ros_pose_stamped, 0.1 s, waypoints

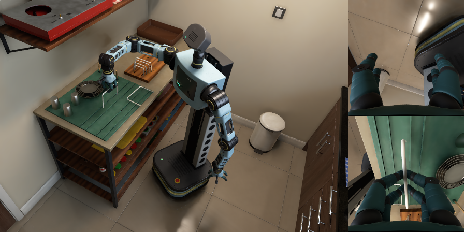R 473 -299 1029, -1 -1 -100, 48 -88 0, 0, tips 18 -5 129, 19 2 129, -19 4 130, -19 -4 130. L -63 328 450, -31 -5 -95, 70 -68 -19, 112, tips 19 66 131, 19 -66 131, -19 -66 131, -19 66 131. Base. Camera 907 923 2128, -44 -54 -72, -83 54 10
right_pose: {position: {x: 0.4728, y: -0.2993, z: 1.0288}, orientation: {x: 0.969, y: 0.246, z: -0.004, w: 0.003}}
right_gripper: {position: 0.0000}
right_thumb: {thumb_x: 0.0185, thumb_y: -0.0053, thumb_z: 0.1292}
right_index: {index_x: 0.0186, index_y: 0.0023, index_z: 0.1287}
right_middle: {middle_x: -0.0186, middle_y: 0.0038, middle_z: 0.1298}
right_ring: {ring_x: -0.0186, ring_y: -0.0039, ring_z: 0.1296}
left_pose: {position: {x: -0.0632, y: 0.3282, z: 0.4498}, orientation: {x: -0.904, y: -0.396, z: 0.156, w: 0.039}}
left_gripper: {position: 0.1117}
left_thumb: {thumb_x: 0.0186, thumb_y: 0.0661, thumb_z: 0.1310}
left_index: {index_x: 0.0186, index_y: -0.0661, index_z: 0.1310}
left_middle: {middle_x: -0.0186, middle_y: -0.0661, middle_z: 0.1310}
left_ring: {ring_x: -0.0186, ring_y: 0.0661, ring_z: 0.1310}
base: {forward: 0.0000, left: 0.0000, turn_left: 0.000}

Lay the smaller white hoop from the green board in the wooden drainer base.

right_pose: {position: {x: 0.4733, y: -0.2981, z: 0.9792}, orientation: {x: 0.974, y: 0.225, z: 0.002, w: -0.001}}
right_thumb: {thumb_x: 0.0185, thumb_y: 0.0029, thumb_z: 0.1252}
right_index: {index_x: 0.0186, index_y: -0.0101, index_z: 0.1219}
right_middle: {middle_x: -0.0186, middle_y: -0.0103, middle_z: 0.1217}
right_ring: {ring_x: -0.0186, ring_y: 0.0090, ring_z: 0.1217}
left_pose: {position: {x: -0.0631, y: 0.3281, z: 0.4499}, orientation: {x: -0.905, y: -0.395, z: 0.156, w: 0.034}}
base: {forward: 0.0001, left: 0.0000, turn_left: 0.001}
